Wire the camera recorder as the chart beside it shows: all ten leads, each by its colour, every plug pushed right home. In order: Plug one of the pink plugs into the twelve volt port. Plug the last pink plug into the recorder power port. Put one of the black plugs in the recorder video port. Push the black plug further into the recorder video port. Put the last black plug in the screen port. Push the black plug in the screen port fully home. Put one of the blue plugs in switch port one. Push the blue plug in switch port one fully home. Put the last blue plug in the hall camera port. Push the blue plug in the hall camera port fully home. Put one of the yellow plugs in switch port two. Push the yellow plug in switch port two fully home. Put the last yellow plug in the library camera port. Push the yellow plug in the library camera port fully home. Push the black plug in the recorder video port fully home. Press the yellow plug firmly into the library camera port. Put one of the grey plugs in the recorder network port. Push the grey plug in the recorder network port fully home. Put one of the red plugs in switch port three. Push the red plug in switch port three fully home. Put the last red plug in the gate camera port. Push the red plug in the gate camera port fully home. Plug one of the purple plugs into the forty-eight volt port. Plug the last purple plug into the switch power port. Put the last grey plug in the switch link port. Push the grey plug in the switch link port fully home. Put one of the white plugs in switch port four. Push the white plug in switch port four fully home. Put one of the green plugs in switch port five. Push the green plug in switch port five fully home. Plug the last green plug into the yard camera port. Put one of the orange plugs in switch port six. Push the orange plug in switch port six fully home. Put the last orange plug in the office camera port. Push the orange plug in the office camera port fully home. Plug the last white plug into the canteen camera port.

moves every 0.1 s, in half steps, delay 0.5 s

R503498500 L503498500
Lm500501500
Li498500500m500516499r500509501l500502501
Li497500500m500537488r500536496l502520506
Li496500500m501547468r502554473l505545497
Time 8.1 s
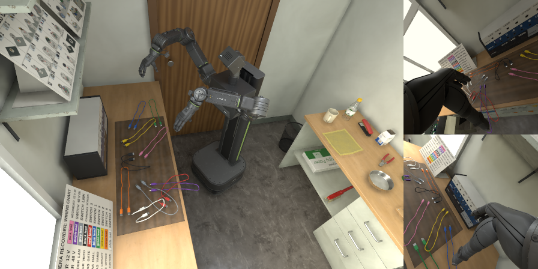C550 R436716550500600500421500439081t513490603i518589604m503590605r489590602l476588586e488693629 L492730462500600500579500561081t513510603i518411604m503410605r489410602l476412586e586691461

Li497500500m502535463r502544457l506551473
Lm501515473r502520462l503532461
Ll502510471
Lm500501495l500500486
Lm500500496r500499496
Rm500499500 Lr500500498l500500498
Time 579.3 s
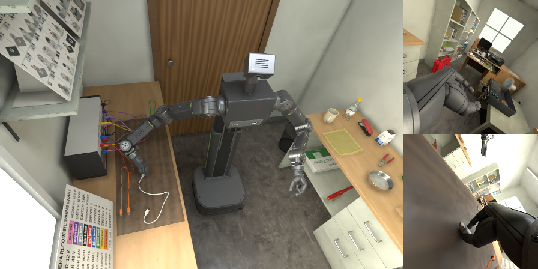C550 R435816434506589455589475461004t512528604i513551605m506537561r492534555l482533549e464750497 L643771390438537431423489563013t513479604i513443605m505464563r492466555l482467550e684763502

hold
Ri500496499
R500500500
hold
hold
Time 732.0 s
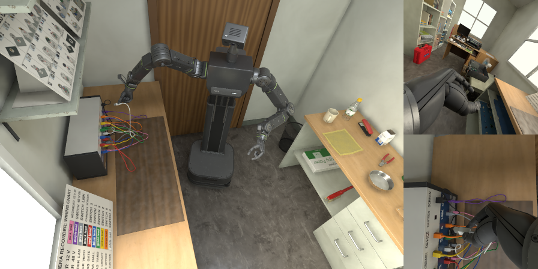C550 R388759526445546430501584555002t513529604i514548606m506538552r491536547l482535543e458665521 L592771444421537451444489582013t513479604i513443605m505464563r492466555l482467550e664764540

R486526509450500498500
R488526508452500494500
R489524506453498490500
R490522505457498488500
R492518503467498489500
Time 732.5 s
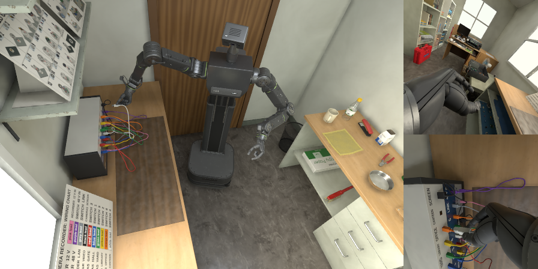C550 R384764526445517418495597523002t513529604i514548606m506538552r491536547l482535543e445671533 L592771444421537451444489582013t513479604i513443605m505464563r492466555l482467550e664764540

R494512503475500491500
R497506503
hold
hold
hold
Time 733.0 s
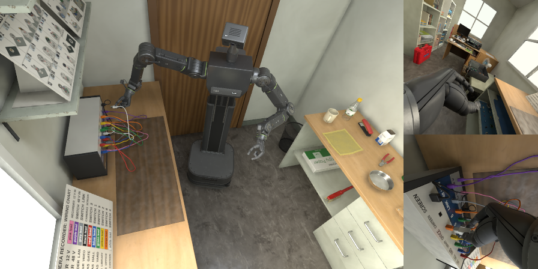C550 R381767527445496416500600495002t513529604i514548606m506538552r491536547l482535543e437679544 L592771444421537451444489582013t513479604i513443605m505464563r492466555l482467550e664764540

hold
hold
hold
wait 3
R503496503
hold
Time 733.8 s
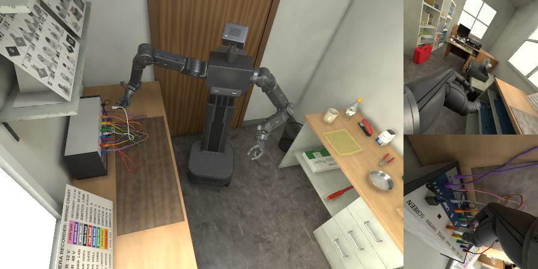C550 R381769527445491417503599487002t513529604i514548606m506538552r491536547l482535543e435683548 L592771444421537451444489582013t513479604i513443605m505464563r492466555l482467550e664764539

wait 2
R496502502501502499500
R489504501504504498500
R477510498510506498500
R467514497513510498500
R460516496514510496500t502510497
R459516498513510498500
R463512499
R469508502506504500500
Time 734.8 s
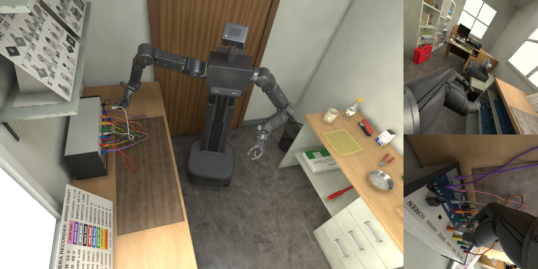C550 R379770527444493418504599489002t513529604i514548606m506538552r491536547l482535543e435683547 L592771444421537451444489582013t513479604i513443605m505464563r492466555l482467550e664764539

R477504501
R485502502
hold
hold
hold
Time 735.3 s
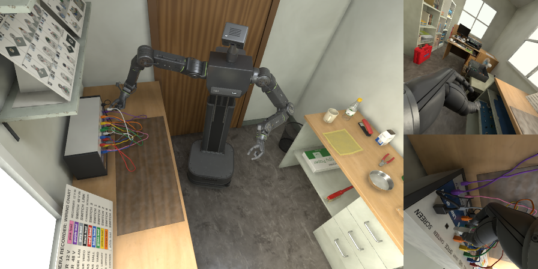C550 R372773526440499420505600496002t514528604i514548606m506538552r491536547l482535543e434685547 L592771444421537451444489582013t513479604i513443605m505464563r492466555l482467550e664764539

R501498501
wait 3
R503498503499496501500
R501498501499494504500
R496498502499494504500
R492498500
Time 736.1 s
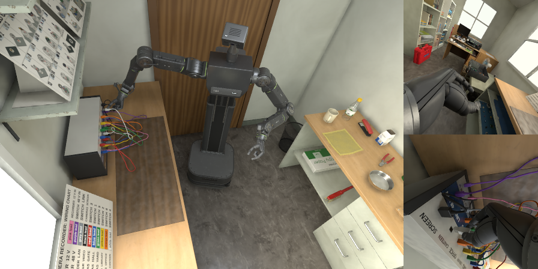C550 R369774526439500421505600497002t514528604i514548606m506538552r491536547l482535543e433687547 L592771444421537451444489582013t513479604i513443605m505464563r492466555l482467550e664764540

R490498499
R490498499
R493498499
R494498500
R494498500t500510497
R496498502
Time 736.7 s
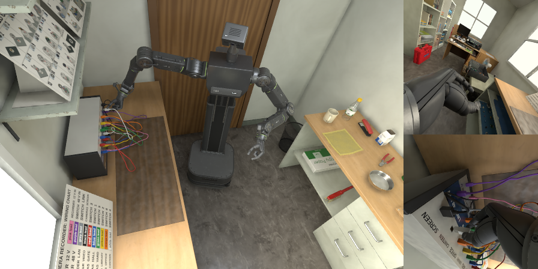C550 R367774526442499419503600496002t514528604i514548606m506538552r491536547l482535543e433688548 L592771444421537451444489582013t513479604i513443605m505464563r492466555l482467550e664764540

R496498502
R497498500
hold
hold
hold
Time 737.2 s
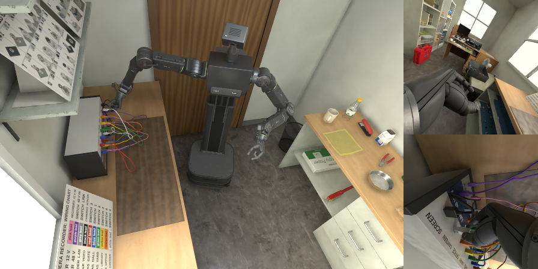C550 R366774526442499419503600496002t514528604i514548606m506538552r491536547l482535543e433689548 L592771444421537451444489582013t513479604i513443605m505464563r492466555l482467550e664764540

hold
hold
R506498503
R510498504
R513500501500498500500
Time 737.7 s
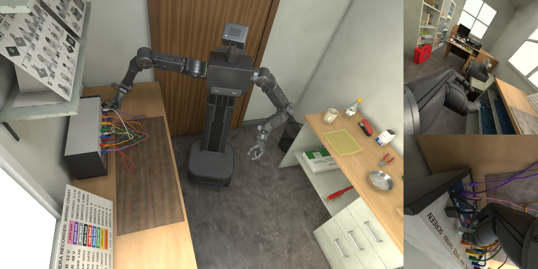C550 R365774526442499419503600496002t514528604i514548606m506538552r491536547l482535543e432689548 L592771444421537451444489582013t513479604i513443605m505464563r492466555l482467550e664764539

R513502498500496500500
R508502497500494500500
R504502496500494500500
hold
hold
hold
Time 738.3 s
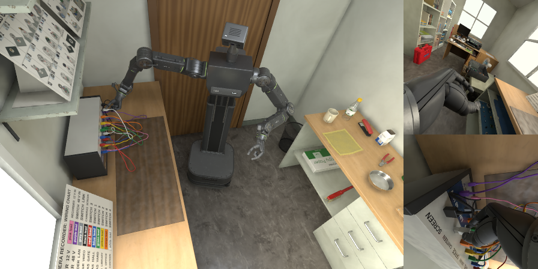C550 R366774526442499419503600496002t514528604i514548606m506538552r491536547l482535543e433689548 L592771444421537451444489582013t513479604i513443605m505464563r492466555l482467550e664764539

hold
hold
hold
hold
hold
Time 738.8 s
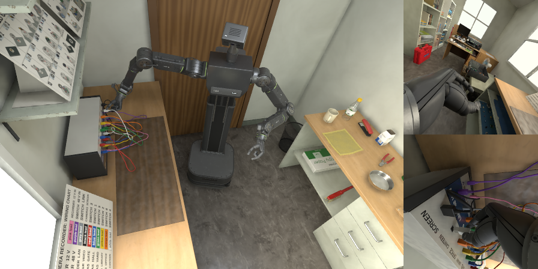C550 R367774524444499417503600496002t514528604i514548606m506538552r491536547l482535543e432689548 L592771444421537451444489582013t513479604i513443605m505464563r492466555l482467550e664764540

R501498501499500499500
R499498501
R496498502
R494498500
R494498500
R496498499
R497498500
R497496500
R496496502
R494498500
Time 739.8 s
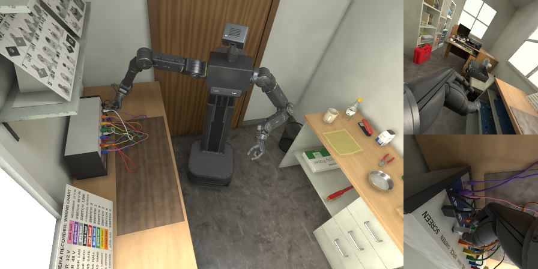C550 R366774524444499417504600496002t514528604i514548606m506538552r491536547l482535543e432690549 L592771444421537451444489582013t513479604i513443605m505464563r492466555l482467550e664764540

hold
R496498499
hold
hold
hold
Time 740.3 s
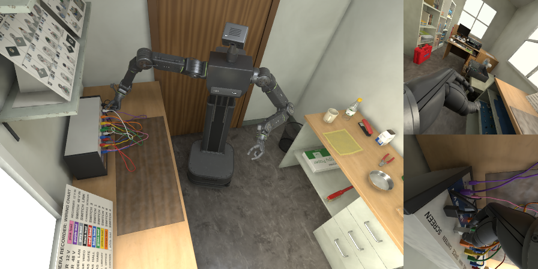C550 R365774524444499417504600496002t513528604i514548606m506538552r491536547l482535543e432690549 L592771444421537451444489582013t513479604i513443605m505464563r492466555l482467550e664764540

hold
R494498497t502518493i503479490m500499501r500500501l500500501
R490498496t504529486i506470482
R488496495t505531484i507468480
R486492495500500500500t505531484i506467479r500500499
R486492495m500501500l500500499
R484492494
R483492492
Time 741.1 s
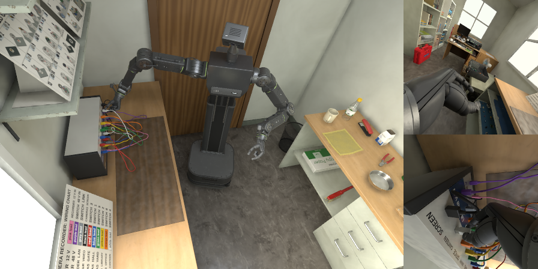C550 R364774524444499417504600496001t513529604i514548606m506538553r491536547l482535543e432691549 L593771444421537451444489582013t513479604i513443605m505464563r492466555l482467550e664764539

R480490493
R477490490
R475492491
R477494490
hold
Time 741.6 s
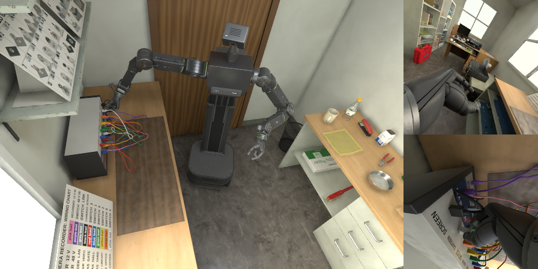C550 R363774524444499417505600496000t512530604i513548606m506538553r492536547l481535543e432692549 L593771444421537451444489582013t513479604i513443605m505464563r492466555l482467550e664764539

hold
hold
hold
hold
R494496495
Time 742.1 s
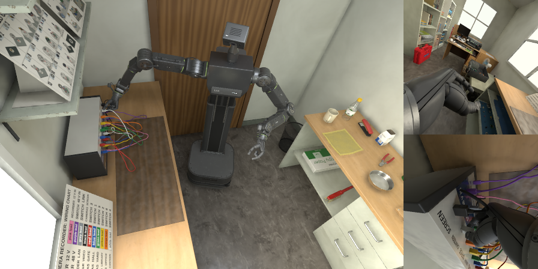C550 R361773524444500417505600496000t509533602i513551606m506538553r492536547l481535543e432692549 L593771444421537451444489582013t513479604i513443605m505464563r492466555l482467550e664764539

R497496497
R499498499
R500498500t505521490i505471486
Rt501508497i501489497
Rt499500500i500501500
Rt500499500i500501500
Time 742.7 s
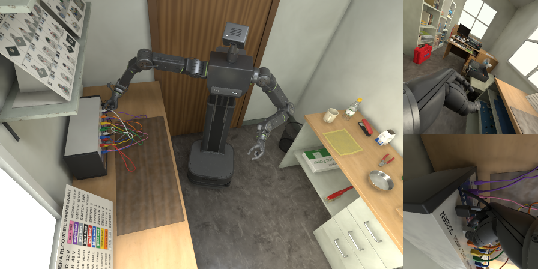C550 R361773524444500417505600496000t509533602i513551606m506538553r492536547l481535543e432692549 L593771444421537451444489582013t513479604i513443605m505464563r492466555l482467550e664764539

R500498500t500499500i500502500
Rt501498500
Rt501494500i500505499m500500501r500499501l500500501
Rt503490501i500505499m500500502r500498503
Rt503493501i500503499m500499503r500499505l501498504
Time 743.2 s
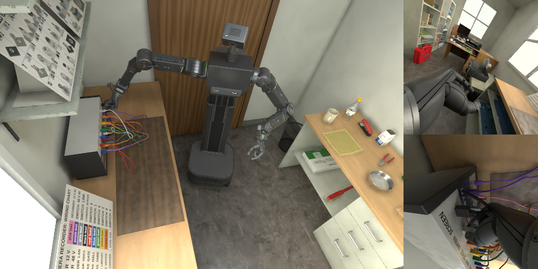C550 R361773524444499417505600496000t509532603i513552607m506538553r492536547l481535543e432692549 L592771444421537451444489582013t513479604i513443605m505464563r492466555l482467550e664764539

Rt502496501m500500505r500499504l501497504
Rt501498501m500500505l501499504
R507498507m500500505r500500502l500500503
R513498509m499499503r500500502
R516496512m499499502
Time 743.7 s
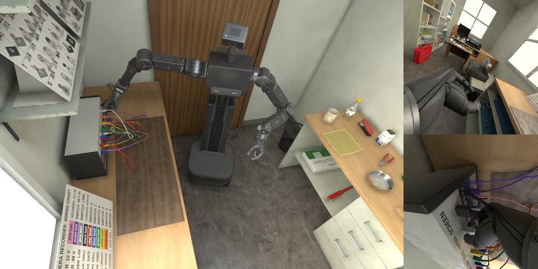C550 R360773523444499417504600496011t511524603i513558606m506538555r492534549l481535544e432692549 L592771444421537451444489582013t513479604i513443605m505464563r492466555l482467550e664764539

R518496513r500500502l501500501e502490504
R522496517m500500501e502488507
R528498523
R535498526r500500501
R543494530
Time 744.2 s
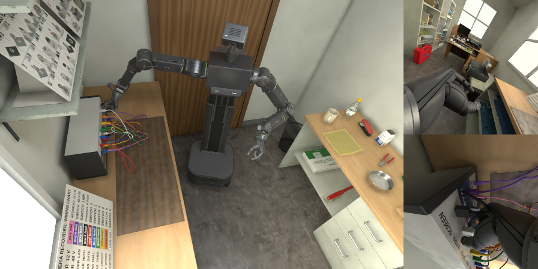C550 R361773524444499417504600496014t512521604i513558605m506537561r492534553l482533549e432692549 L592771444421537451444489582013t513479604i513443605m505464563r492466555l482467550e664764539

R550490534
R559486537
R566480535
R571472534
R572466530
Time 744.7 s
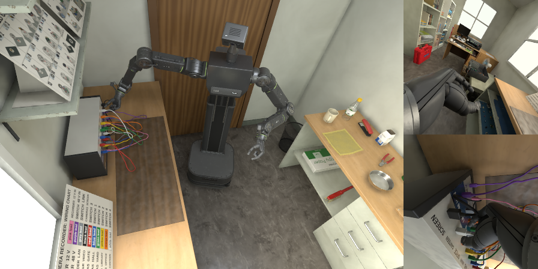C550 R366773528444499417504600496014t512521604i513558605m505537562r492534555l482533550e432689549 L592771444421537451444489582013t513479604i513443605m505464563r492466555l482467550e664764540

R571462526
R559466518
R545472513
R527482508
R514490505
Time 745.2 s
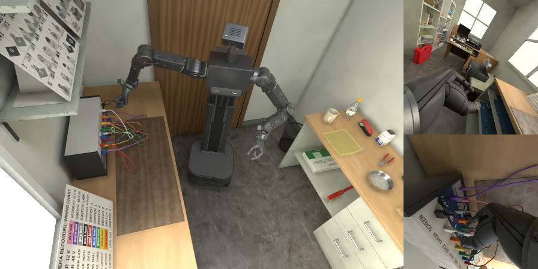C550 R378770535444499417504600496014t512521604i513558605m505537562r492534555l482533550e435682547 L592771444421537451444489582013t513479604i513443605m505464563r492466555l482467550e664764540

hold
hold
hold
hold
hold
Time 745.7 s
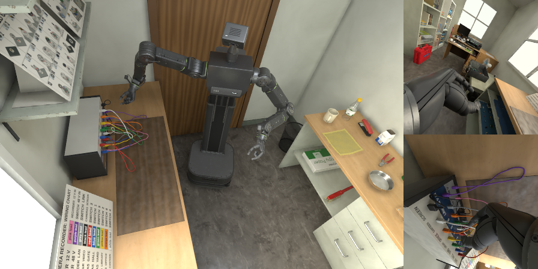C550 R388765537444499417504600496014t512521604i513558605m505537562r492534555l482533550e438677545 L592771444421537451444489582013t513479604i513443605m505464563r492466555l482467550e664764540

R504496504t500494500i499505500 Lt500506500i500493500
R510492504t500488500i499511500 Lt500512500i500488500
R517484505t501484500i500515500 Lt500516500i500484500
R523478507t500482500i500517500 Lt500518500i500483500
R530472508t500482500i500517500 Lt500518500i500484500
R534468510t500484499i500515498e517468502 Lt500516499i500485498
R536466511e519460515
R536466511e521460513
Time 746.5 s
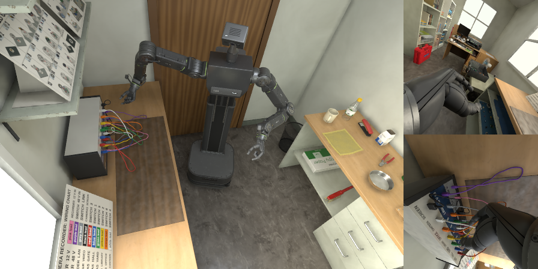C550 R389764538444499417504600496025t512513605i512566606m505537562r492534555l482533550e438676544 L592771444421537451444489582025t513486604i513434605m505464563r492466555l482467550e664764540

R535468512
R532470510
R526476507
R519482506
hold
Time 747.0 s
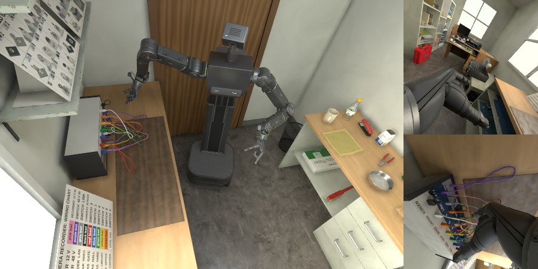C550 R394759539444499417504600496059t513491604i512588604m505537562r492534555l482533550e441672544 L592771444421537451444489582058t513509604i513414605m505464563r492466555l482467550e664764540

R506494503
R503496503
hold
hold
hold
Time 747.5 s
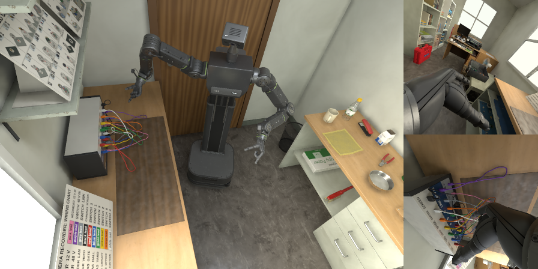C550 R400753540444499417504600496061t513490603i512589604m505537562r492534555l482533550e444666544 L592771444421537451444489582059t513510603i513414605m505464563r492466555l482467550e664764539

hold
hold
hold
L504498504
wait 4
L501500501
hold
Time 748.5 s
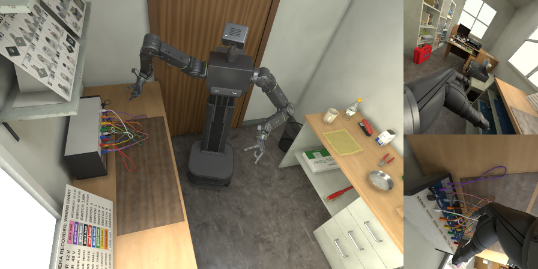C550 R400753540444499417504600496061t513490603i512589604m505537562r492534555l482533550e445666544 L593771444421537451444489582059t513510603i513414605m505464563r492466555l482467550e664764540

hold
hold
hold
hold
hold
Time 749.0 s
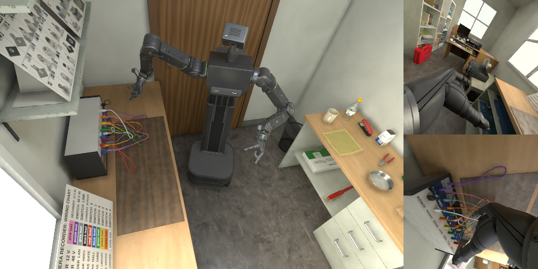C550 R400753540444499417504600496061t513490603i512589604m505537562r492534555l482533550e445666544 L593771444421537451444489582059t513510603i513414605m505464563r492466555l482467550e664763540

hold
hold
hold
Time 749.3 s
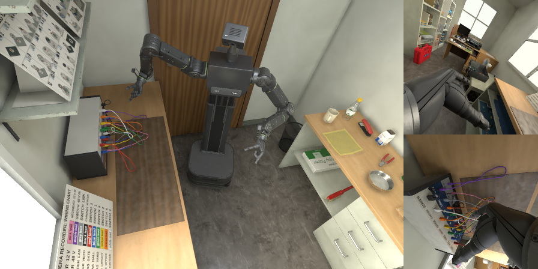C550 R400753540444499417504600496061t513490603i512589604m505537562r492534555l482533550e445666544 L593771444421537451444489582059t513510603i513414605m505464563r492466555l482467550e664763540

hold
hold
hold
hold
hold
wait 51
done
